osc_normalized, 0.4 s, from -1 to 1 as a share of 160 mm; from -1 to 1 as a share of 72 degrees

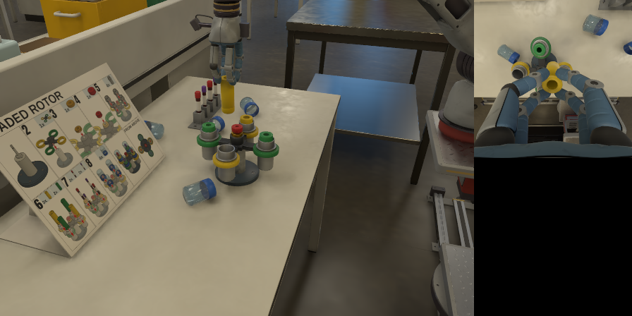R 927 282 254, 0 -1 -100, 0 -100 1, 8, tips 19 -12 146, 18 12 146, -18 10 145, -18 -12 146. Base. Camera 615 1180 601, 26 -81 -52, -95 -30 0

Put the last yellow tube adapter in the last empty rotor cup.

[-0.177, 0.540, -0.049, 0.000, 0.000, 0.000, 1.00, 0.000, 0.000, 0.000, 0.000, 0.000, -0.006, 0.000, 0.000, 0.000, 0.000, 0.000, 0.000, 0.000, 0.000, 0.000]
